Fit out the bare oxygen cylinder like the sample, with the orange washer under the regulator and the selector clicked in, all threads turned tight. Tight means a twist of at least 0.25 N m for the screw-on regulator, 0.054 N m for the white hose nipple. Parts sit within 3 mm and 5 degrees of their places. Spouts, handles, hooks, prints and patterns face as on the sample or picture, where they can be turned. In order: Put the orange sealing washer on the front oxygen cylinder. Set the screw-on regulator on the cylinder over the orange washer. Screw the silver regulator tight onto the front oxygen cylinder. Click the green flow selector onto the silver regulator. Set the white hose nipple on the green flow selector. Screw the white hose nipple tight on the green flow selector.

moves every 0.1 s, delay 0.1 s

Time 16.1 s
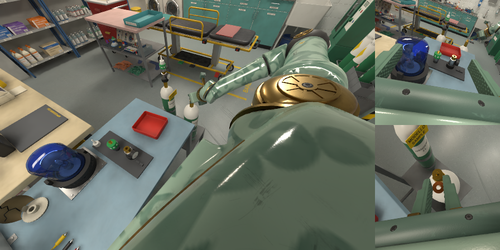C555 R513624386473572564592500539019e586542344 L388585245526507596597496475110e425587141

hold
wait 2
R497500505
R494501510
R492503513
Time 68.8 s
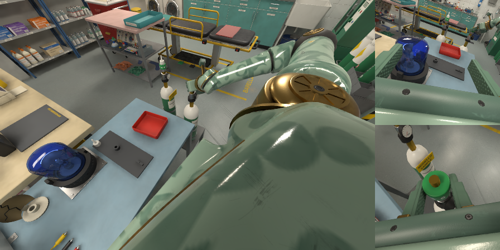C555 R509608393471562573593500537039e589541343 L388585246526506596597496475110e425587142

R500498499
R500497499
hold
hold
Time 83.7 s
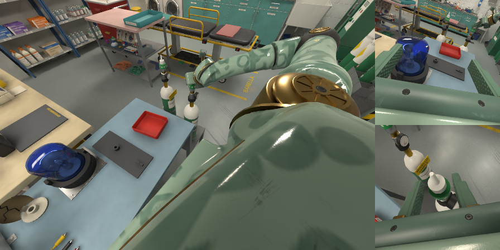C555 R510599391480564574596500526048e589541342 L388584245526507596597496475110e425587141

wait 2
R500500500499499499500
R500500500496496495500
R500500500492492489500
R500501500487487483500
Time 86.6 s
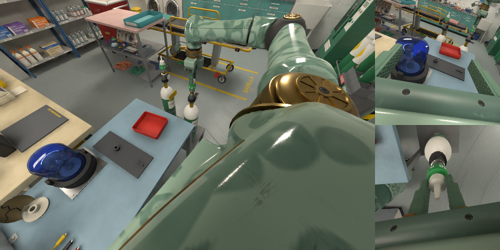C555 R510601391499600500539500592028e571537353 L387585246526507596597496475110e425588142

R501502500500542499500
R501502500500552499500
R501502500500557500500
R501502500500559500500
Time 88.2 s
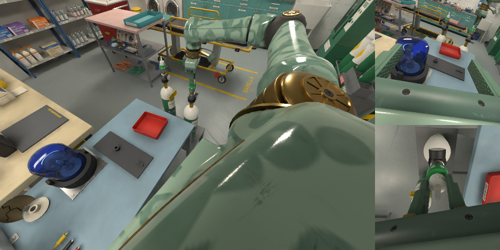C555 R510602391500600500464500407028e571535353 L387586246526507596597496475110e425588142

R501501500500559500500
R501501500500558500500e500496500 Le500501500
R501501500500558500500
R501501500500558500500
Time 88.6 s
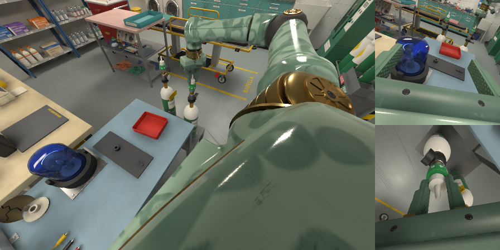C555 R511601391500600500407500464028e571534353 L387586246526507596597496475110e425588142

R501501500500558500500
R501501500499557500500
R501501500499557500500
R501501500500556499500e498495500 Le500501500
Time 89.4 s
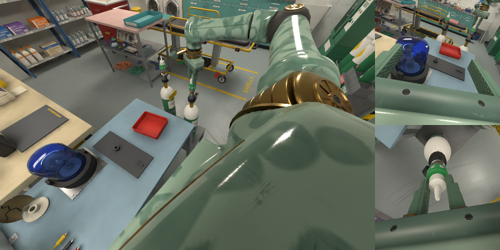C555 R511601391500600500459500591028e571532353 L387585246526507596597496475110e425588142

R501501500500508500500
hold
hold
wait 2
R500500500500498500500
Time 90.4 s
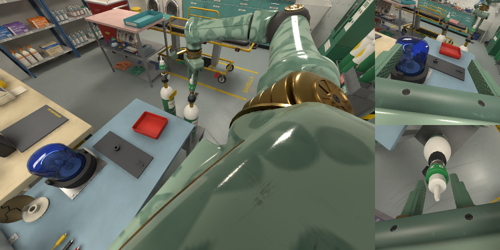C555 R511602391500600500451500587042e571533353 L387585246526507596597496475110e425588142

R500499499500446500500
R500500499500445500500
R501500500500445500500e500500501
R501500500500445500500
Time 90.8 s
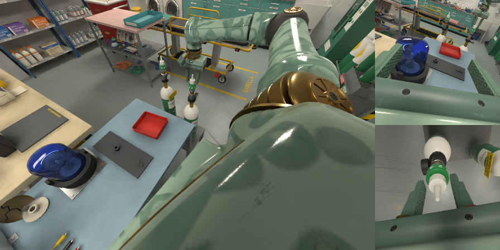C555 R511602391500600500405500531042e571534353 L387585246526507596597496475110e425588142

R500499500500445500500
R500500499500444500500
R500500500500444501500
R501500500500445501500
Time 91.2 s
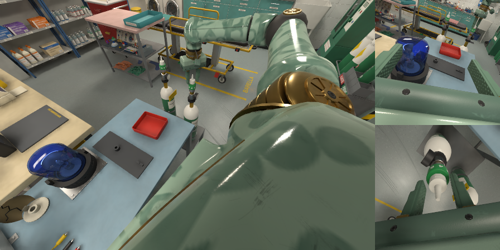C555 R511602391500600500412500453042e571534353 L387586246526507596597496475110e425588142

R501499500500445500500e500499501
R500499500500445500500
R499499500500445500500
R500500499500445500500
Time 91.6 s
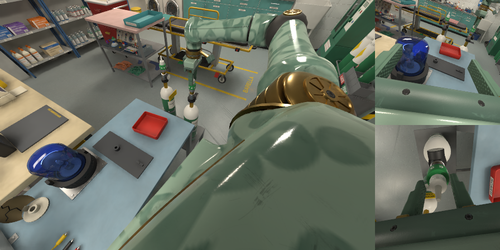C555 R511602391500600500471500404042e571535353 L387585246526507596597496475110e425588142

R500500500501445501500
R501500500501445501500
R501500500500445500500
R500500500500445500500e499499501
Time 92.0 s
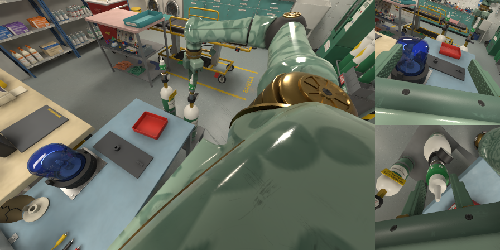C555 R511602391500600500548500412042e571536353 L387585246526507596597496475110e425588142

R500500500500445500500
R500499500501446501500
R500500499500450501500
R500500499500457500500
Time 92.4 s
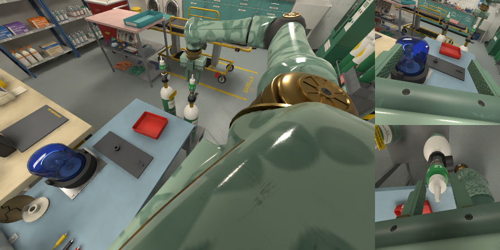C555 R511602391500600500596500473042e571536353 L387586246526507596597496475110e425588142

R500499500500470500500
R500499500501483500500
R500499500500493500500
R500500500500498500500
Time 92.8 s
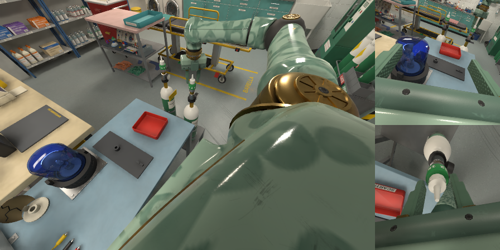C555 R511602391500600500598500518042e571537353 L387586246526507596597496475110e425588142

R500500500
R501500500500500500482
hold
hold
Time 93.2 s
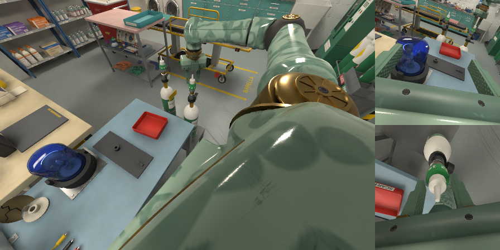C555 R511602391500600500598500520030e571537353 L387585246526507596597496475110e425588142

hold
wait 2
R501499500500513500500
R501499500500528500500
R501499500500542500500e500496501
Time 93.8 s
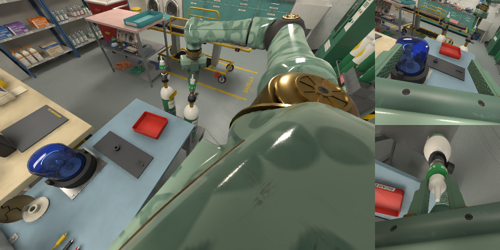C555 R511602391500600500599500514028e571537353 L387586246526507596597496475110e425588142

R501499500500550500500
R501499500500555500500
R501499500500556500500
R501499500500555499500
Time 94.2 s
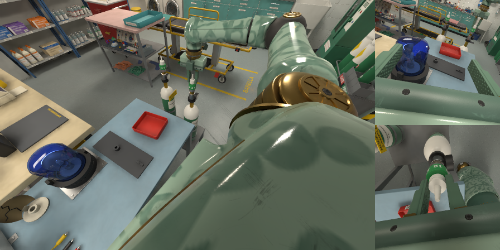C555 R511602391500600500586500449028e571536353 L387585246526507596597496475110e425588142

R501499500500555499500
R501499500500556500500
R501499500500556500500e500496501
R501499500500555500500
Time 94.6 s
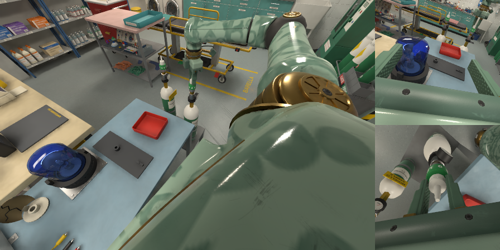C555 R511602391500600500524500403028e571536353 L387585246526507596597496475110e425588142

R501499500499555499500
R501499500499556500500
R501499500500556500500
R501499500500555500500
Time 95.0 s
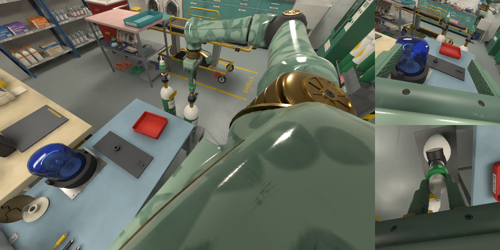C555 R511602391500600500447500415028e571535353 L387586246526507596597496475110e425588142

R501499500500555500500e499495500 Le500500499
R501499500500555500500
R501499500499555500500
R501499500499555500500
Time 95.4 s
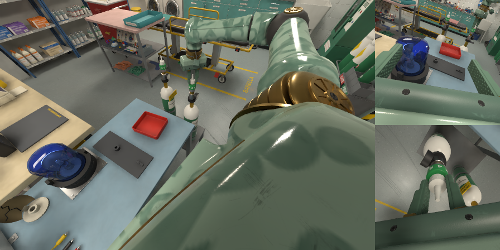C555 R511602391500600500402500478028e571533353 L387585246526507596597496475110e425588142

R501499500500556499500
R501499500500556499500
R501499500500554500500
R501499500500549500500
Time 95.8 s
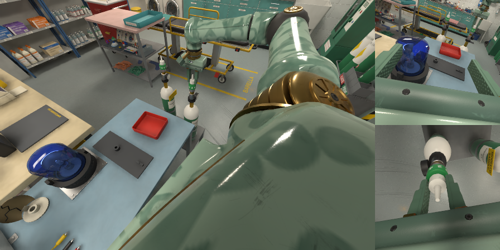C555 R511602391500600500416500555028e571533353 L387585246526507596597496475110e425588142

R501499500500541500500e498495500 Le500500500
R501499500500528500500
R501499500500517499517
hold
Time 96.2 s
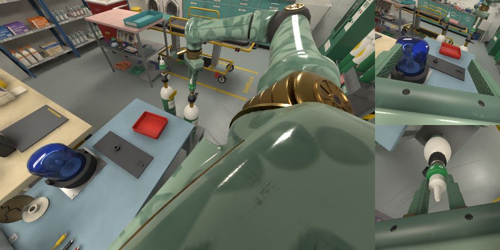C555 R511602391499600500461500592028e571532353 L387585246526507596597496475110e425588142

R500499500500502500500
hold
hold
hold
R501500499500498500500
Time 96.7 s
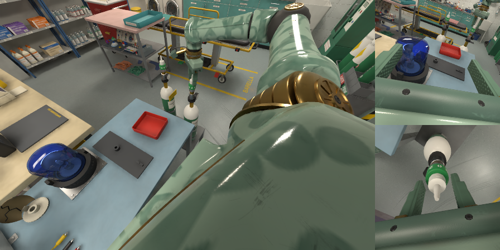C555 R511602391500600500467500594045e570532353 L387585246526507596597496475110e425588142

R501500499500487500497
R500500500500473500500
R500499500500459500500
R500499500500450500500
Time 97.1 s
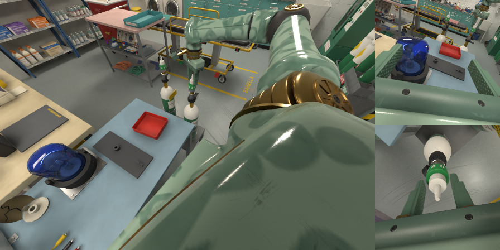C555 R511602391500600500444500583042e571532353 L387585246526507596597496475110e425588142

R500500499500446500500
R500500500500445500500
R500500500500445500500
R501500500500445500500
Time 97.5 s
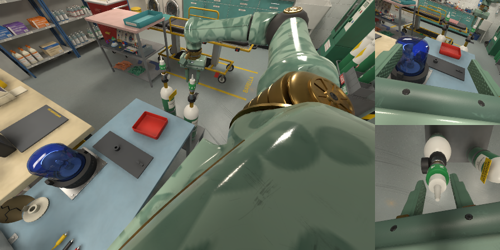C555 R511602391500600500402500520042e571534353 L387585246526507596597496475110e425588142

R501500499500444501500e501499501
R500499500500444501500
R500499500500445500500
R500500500500445500500
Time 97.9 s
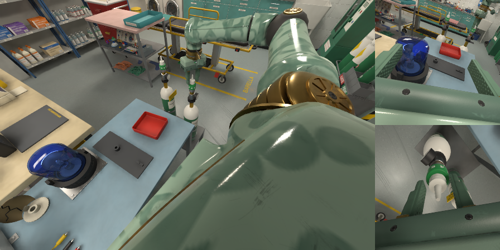C555 R511602391500600500418500443042e571534353 L387586246526507596597496475110e425588142

R500500500500445500500
R501499500500445500500
R501499499500445500500
R500500499500444501500
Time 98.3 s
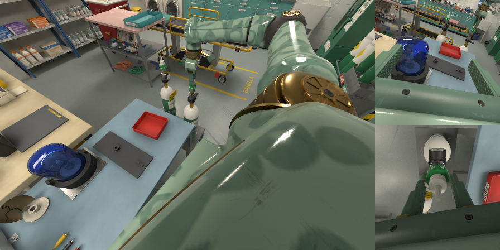C555 R511602391500600500483500402042e571535353 L387586246526507596597496475110e425588142

R500500500501444501500e501499501
R500500500501445500500
R500499500501445500500
R500500500500445500500
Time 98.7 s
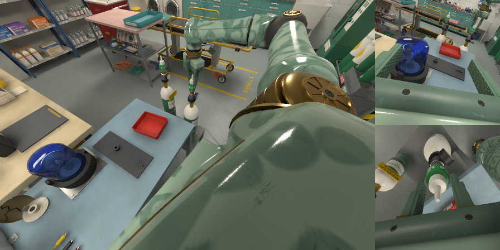C555 R511602391500600500558500419042e571535353 L387585246526507596597496475110e425588142

R501500500500445500500
R500500500500446500500
R500499500500450501500
R500499500500457501500
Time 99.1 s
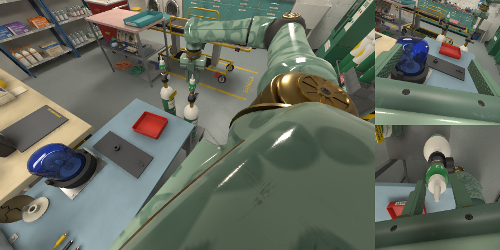C555 R511602391500600500599500484042e571536353 L387585246526507596597496475110e425588142

R501499500500470500500
R501500499500482500500
hold
R500500500500498500500
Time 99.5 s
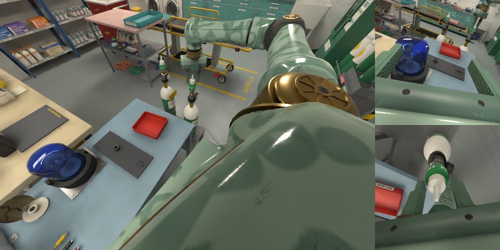C555 R511602391500600500598500522042e571537353 L387585246526507596597496475110e425588142

hold
R500500500500500500482
hold
hold
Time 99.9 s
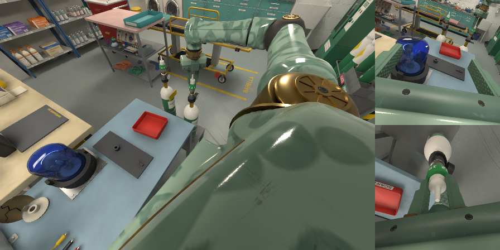C555 R511602391500600500597500523027e571537353 L387585246526507596597496475110e425588142

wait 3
R501500500500514500500
R501500500500528500500e500495501
R501500500500542499500
R501500500500550499500
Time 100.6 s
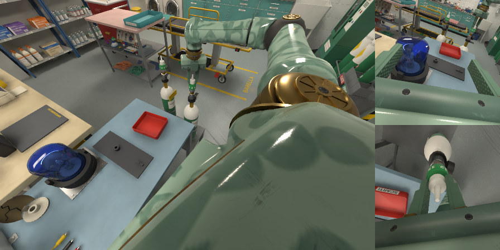C555 R511602391500600500600500504027e571536353 L387585246526507596597496475110e425588142

R501500500500555499500
R501500500500556499500
R501500500500556499500
R501500500500555499500
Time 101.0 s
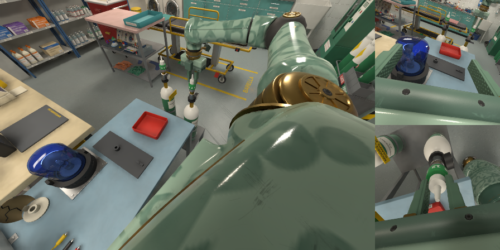C555 R511602391500600500575500434027e571536353 L387585246526507596597496475110e425588142

R501500500500555500500
R501500500499555500500
R501500500499556500500e499496501
R500500500499556499500
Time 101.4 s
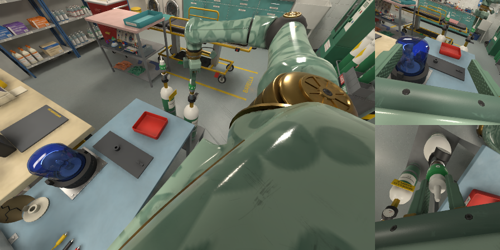C555 R511602391500600500505500400027e571536353 L387585246526507596597496475110e425588142

R500499500499556499500
R501499500500555500500
R501499500500555500500
R501499500500556500500
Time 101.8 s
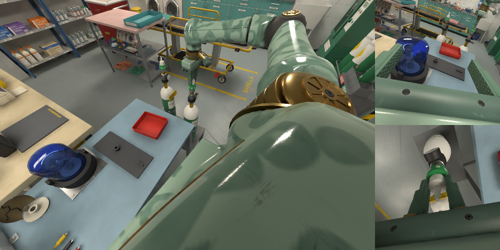C555 R511602391500600500432500427027e571535353 L387586246526507596597496475110e425588142

R500499500500556500500e499495500 Le500501500
R500499500500556500500
R501499500500556500500
R501499500500556500500
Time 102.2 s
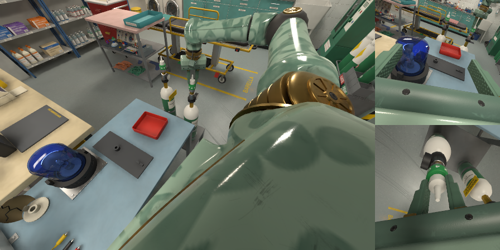C555 R511602391500600500400500498027e571534353 L387586246526507596597496475110e425588142

R501499500500556500500
R501499500500554500500
R501499500500549500500
R501499500500541500500e499496500 Le499500500
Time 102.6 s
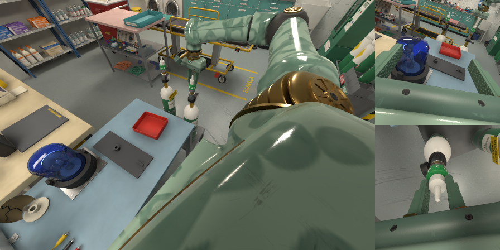C555 R511602391500600500429500570027e571533353 L387586246526507596597496475110e425588142

R501499500500528500500
R501499500500517500517
R501499500500508500500
hold
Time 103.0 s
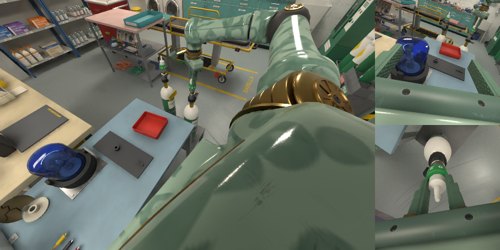C555 R511602391500600500466500594038e571532353 L387585246526507596597496475110e425588142

hold
hold
hold
R500500500500498500500
R500500500500487500500
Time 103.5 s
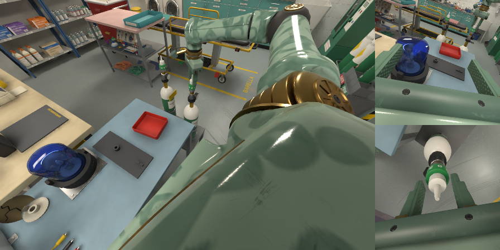C555 R511602391500600500467500595044e571532353 L387585246526507596597496475110e425588142

R500500500500473500500
R500500499500459500500
R501499499500450500500
R501499500500446500500
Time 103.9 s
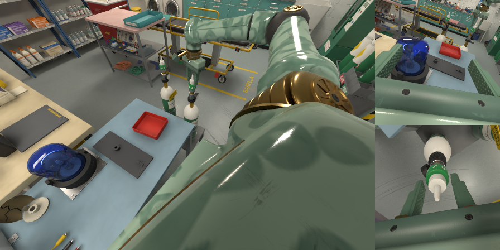C555 R511602391500600500430500572044e570533353 L387585246526507596597496475110e425588142

R500500500500445500500
R500500500500445500500e500500501
R500500500500445501500
R500499500500444501500
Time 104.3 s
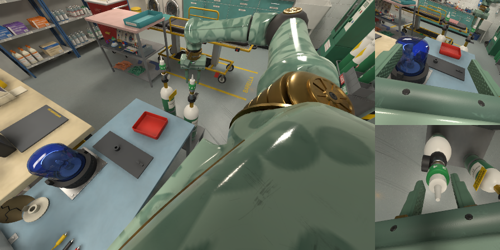C555 R511602391500600500400500501044e571534353 L387585246526507596597496475110e425588142

R501500499500445500500
R501500500500445500500
R500500500500445500500
R500499500500445500500e501499500
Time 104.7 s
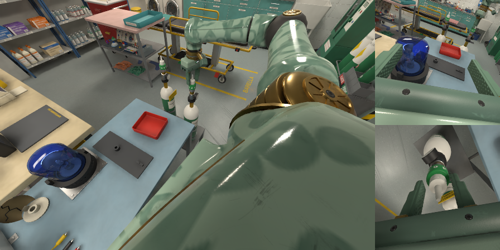C555 R511602391500600499430500429044e571535353 L387585246526507596597496475110e425588142

R500499500501445500500
R500499500501445501500
R501500499500445500500
R500500500500444500500
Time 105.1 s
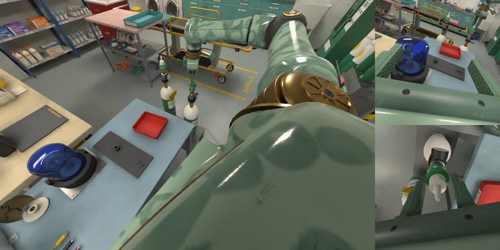C555 R511602391500600500501500400044e571535353 L387585246526507596597496475110e425588142

R500500500500444500500
R500500500500445500500e501499500
R500500500500445500500
R500499500500445501500
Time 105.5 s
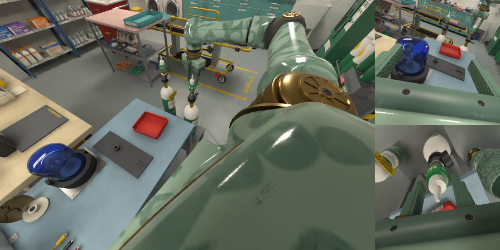C555 R511602391501600500573499431044e571536353 L387585246526507596597496475110e425588142

R501500499500446501500
R501500500501451501500
R500500500501457500500
R500499500500470500500
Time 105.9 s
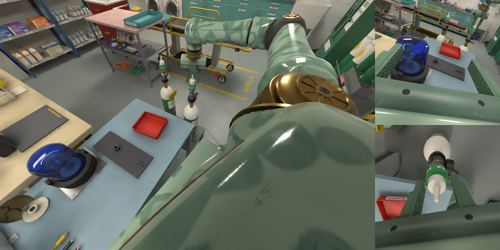C555 R511602391500600500600500498044e571537353 L387585246526507596597496475110e425588142

R500499499500483500500
R500499500500493500500
R500500500500497500500
hold
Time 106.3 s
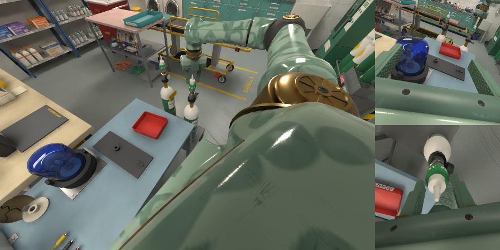C555 R511602391500600500598500521044e571537353 L387585246526507596597496475110e425588142

R500500499500500500480
hold
hold
hold
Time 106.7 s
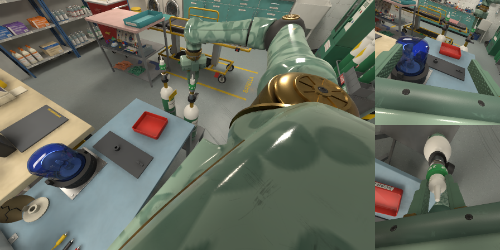C555 R511602391500600500598500522027e571537353 L387585246526507596597496475110e425588142

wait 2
R501499500500514500500
R501499500500529500500e500495501
R501499500500542500500
R501499500500550500500
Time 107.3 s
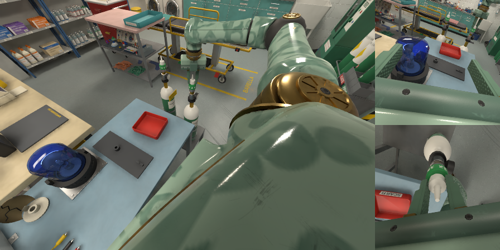C555 R511602391500600500600500495027e571536353 L387585246526507596597496475110e425588142

R501499500500554499500
R501499500500555499500
R501499500500556500500
R501499500500556500500
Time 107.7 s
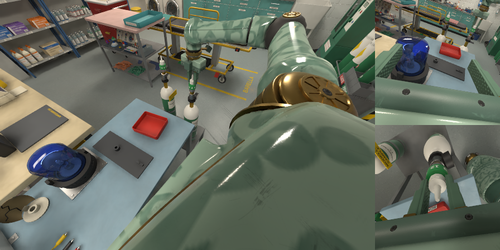C555 R511602391500600500568500426027e571536353 L387585246526507596597496475110e425588142

R501499500500556500500
R501499500499555499500
R501499500499555499500e499496501
R501499500500556500500
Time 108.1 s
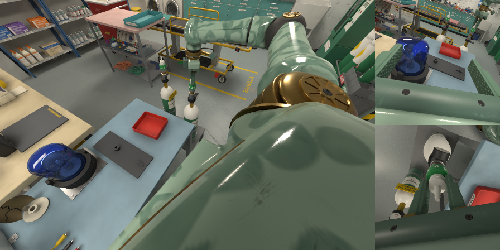C555 R511602391500600500494500400027e571536353 L387585246526507596597496475110e425588142

R501499500500556500500
R501499500500556500500
R501499500500556499500
R501499500500556500500e499496501
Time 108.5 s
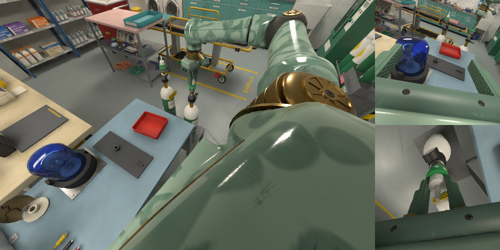C555 R511602391500600500424500435027e571535353 L387586246526507596597496475110e425588142

R501499500500555500500
R501499500500555500500
R501499500499556500500
R501499500500555500500
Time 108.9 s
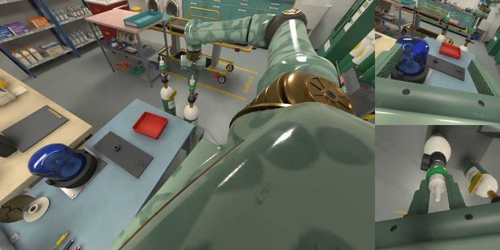C555 R510603391500600500400500509027e571535353 L387586246526507596597496475110e425588142

R501499500500549500500
R501499500500541500500e499495500 Le500501500
R501499500500531500500
R501499500500521499500
